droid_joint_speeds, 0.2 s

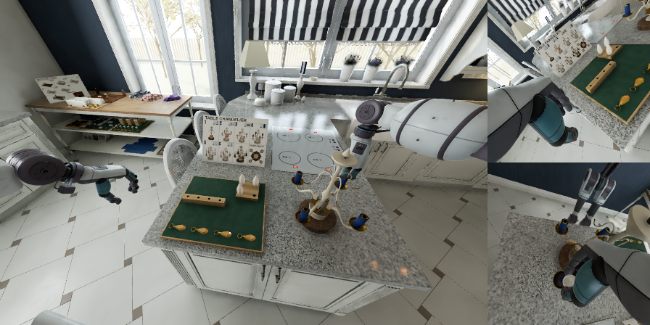R joints 101 45 -97 81 102 -90 -120, 734 -317 225, 38 -19 -91, -82 38 -42, 27, tips 21 36 152, 30 82 154, 6 84 154. L joints 104 109 -106 122 84 -43 -2, 427 559 199, 0 0 -100, -97 26 0, 40, tips 22 -28 153, 30 -89 155, 6 -88 155. Torso joints 556. Base. Head 13 40. Camera 128 19 697, 75 17 -64, 22 -98 0

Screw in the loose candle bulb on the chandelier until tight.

[-0.03, 0.03, 0.01, -0.04, 0.06, 0.42, 2.01, 0.90, 0.005, 0.011, -0.005, -0.003, -0.009, -0.004, 0.001, -0.004, -0.005, -0.01, -0.01, -0.01, 0.00, -0.01, 0.00, 0.00, 0.66, 0.000, 0.000, 0.000, 0.000, 0.000, 0.000, 0.000, 0.000, 0.000, 0.003, 0.000, 0.000, 0.00, 0.00, 0.00]
